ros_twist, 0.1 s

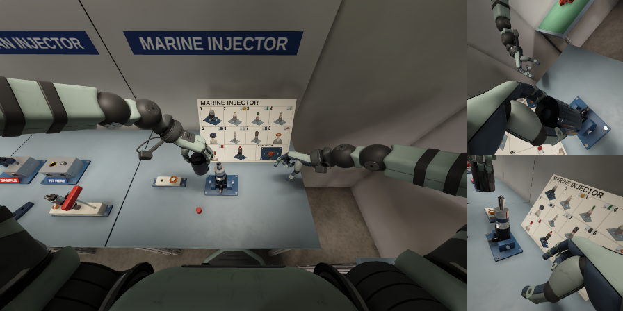R 425 -181 158, -29 49 -82, 86 51 0, 36, tips 12 6 104, 13 72 106, 5 37 62, -8 34 55. L 413 114 248, 0 1 -100, 0 100 1, 45, tips 13 -10 104, 20 -68 105, 5 -68 105, -8 -36 46. Base. Head 0 54. Camera 127 0 677, 58 0 -82, 0 -100 0

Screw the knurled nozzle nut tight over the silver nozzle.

right_twist: {linear: {x: -0.001, y: -0.004, z: -0.001}, angular: {x: 0.00, y: 0.00, z: 0.00}}
right_gripper: {position: 0.036}
right_thumb: {thumb_x: 0.000, thumb_y: 0.000, thumb_z: 0.000}
right_index: {index_x: 0.000, index_y: 0.000, index_z: 0.000}
right_middle: {middle_x: 0.000, middle_y: 0.000, middle_z: 0.000}
right_ring: {ring_x: 0.000, ring_y: 0.000, ring_z: 0.000}
left_twist: {linear: {x: 0.085, y: -0.183, z: 0.043}, angular: {x: 0.00, y: 0.00, z: 0.00}}
left_gripper: {position: 0.031}
left_thumb: {thumb_x: 0.000, thumb_y: 0.000, thumb_z: 0.000}
left_index: {index_x: 0.000, index_y: 0.000, index_z: 0.000}
left_middle: {middle_x: 0.000, middle_y: 0.000, middle_z: 0.000}
left_ring: {ring_x: 0.000, ring_y: 0.000, ring_z: 0.000}
cmd_vel: {linear: {x: 0.000, y: 0.000}, angular: {z: 0.00}}
head: {pan: 0.00, tilt: 0.00}
